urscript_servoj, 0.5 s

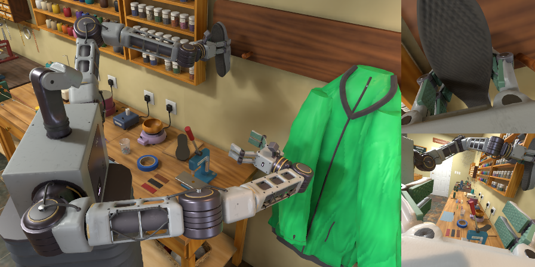R joints 95 6 -118 44 -152 -100 -99, 586 96 1331, -66 74 11, 73 67 -9, 112. L joints 9 126 -4 118 -148 66 102, 590 591 1514, 71 70 -4, 70 -71 1, 65. Torso joints 506. Camera 323 -795 2002, 11 81 -57, 99 -12 2
servoj([1.6662, 0.1103, -2.0673, 0.7756, -2.6455, -1.7423, -1.7345]) # right
rq_move(0) # right
servoj([0.1487, 2.2046, -0.0714, 2.0681, -2.5850, 1.1441, 1.7847]) # left
rq_move(107) # left
set_torso([0.506])

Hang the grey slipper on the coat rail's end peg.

servoj([1.6648, 0.1075, -2.0671, 0.7709, -2.6452, -1.7439, -1.7329]) # right
servoj([0.1211, 2.1808, -0.0894, 2.0805, -2.6983, 1.1717, 1.8493]) # left
rq_move(111) # left
